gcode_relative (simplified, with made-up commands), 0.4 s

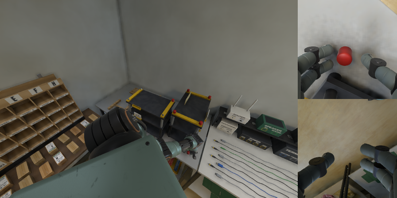R 227 -302 951, 9 -15 -98, 21 97 -12, 36, tips 0 -27 145, 12 26 147, -12 26 147. L 532 275 823, 9 6 -99, -88 47 -5, 38, tips 0 28 146, 12 -27 147, -12 -27 146. Base. Head 65 40. Camera 88 77 1695, 32 69 -64, 91 -42 0

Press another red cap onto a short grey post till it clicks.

T1 G91 G1 X0.0 Y0.0 Z0.0 A0.0 B0.0 C0.0 S36.3
T2 G91 G1 X-0.2 Y-0.3 Z-0.3 A0.0 B0.0 C0.0 S15.1
T2 M100 (thumb) 0.0 -10.6 0.0
T2 M100 (index) 0.0 9.9 -0.1
T2 M100 (middle) 0.0 14.2 0.0
